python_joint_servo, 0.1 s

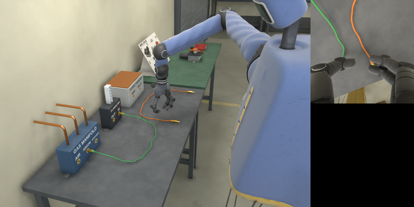R joints 114 71 -129 118 -72 -1 -104, 591 -497 84, 0 0 -100, -52 -86 0, 33, tips 0 -28 159, 15 27 160, -15 27 160. Torso joints 757. Base. Camera 181 858 900, 28 -83 -48, -95 -30 -3
arm.servo_j([1.984, 1.231, -2.244, 2.067, -1.258, -0.021, -1.812])
arm.gripper.move(0.033)
arm.move_thumb(0.000, -0.028, 0.159)
arm.move_index(0.015, 0.027, 0.160)
arm.move_middle(-0.015, 0.027, 0.160)
torso.move(0.757)
base.move(0.000, 0.000, 0.000)

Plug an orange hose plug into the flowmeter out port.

arm.servo_j([1.978, 1.278, -2.252, 2.111, -1.270, -0.057, -2.166])
arm.move_thumb(0.000, -0.029, 0.159)
torso.move(0.759)
